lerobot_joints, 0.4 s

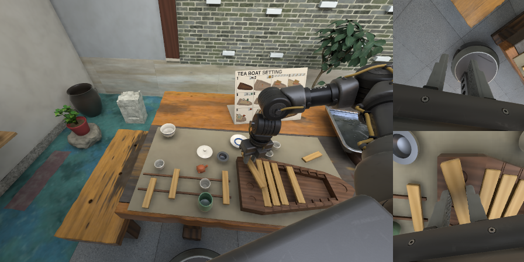R joints 95 56 -114 123 -71 -9 -20, 408 -357 94, 1 0 -100, -8 -100 0, 25. L joints 137 63 -132 125 -79 17 -20, 400 430 260, 0 -1 -100, 24 -97 1, 32. Torso joints 743. Base. Head -18 46. Camera 126 -26 660, 65 -22 -72, -32 -95 0
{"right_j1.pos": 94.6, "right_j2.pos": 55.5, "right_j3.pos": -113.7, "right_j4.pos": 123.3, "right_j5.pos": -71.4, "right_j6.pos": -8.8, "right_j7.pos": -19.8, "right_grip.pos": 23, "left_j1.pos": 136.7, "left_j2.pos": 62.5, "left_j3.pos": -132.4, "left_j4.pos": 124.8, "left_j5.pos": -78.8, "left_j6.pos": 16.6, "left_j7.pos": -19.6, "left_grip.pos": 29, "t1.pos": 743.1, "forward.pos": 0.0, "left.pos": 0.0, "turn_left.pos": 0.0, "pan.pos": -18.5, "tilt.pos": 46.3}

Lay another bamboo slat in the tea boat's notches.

{"right_j1.pos": 95.9, "right_j2.pos": 74.0, "right_j3.pos": -115.8, "right_j4.pos": 127.4, "right_j5.pos": -72.8, "right_j6.pos": -10.7, "right_j7.pos": -20.4, "right_grip.pos": 14, "left_j1.pos": 136.4, "left_j2.pos": 62.6, "left_j3.pos": -132.5, "left_j4.pos": 124.9, "left_j5.pos": -78.6, "left_j6.pos": 16.2, "left_j7.pos": -19.5, "left_grip.pos": 29, "t1.pos": 745.4, "forward.pos": 0.0, "left.pos": 0.0, "turn_left.pos": 0.0, "pan.pos": -18.6, "tilt.pos": 46.3}
